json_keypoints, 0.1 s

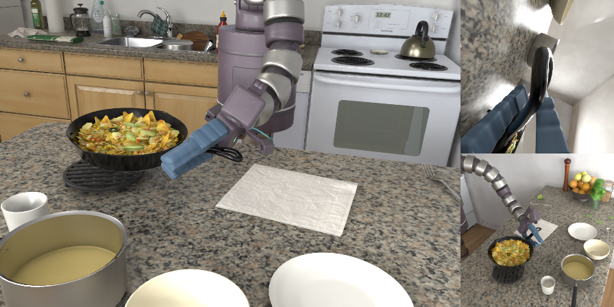R 846 -7 1023, 84 -48 -24, 45 38 81, 21. Camera 1511 262 1349, -89 -21 -39, -24 97 3
{"arm": {"points": [745.2, 51.0, 1052.5, 836.9, -14.6, 1006.5, 855.6, 1.1, 1040.0]}}

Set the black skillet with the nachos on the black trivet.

{"arm": {"points": [757.6, 24.0, 1056.9, 845.2, -47.7, 1013.8, 862.4, -34.1, 1039.1]}}
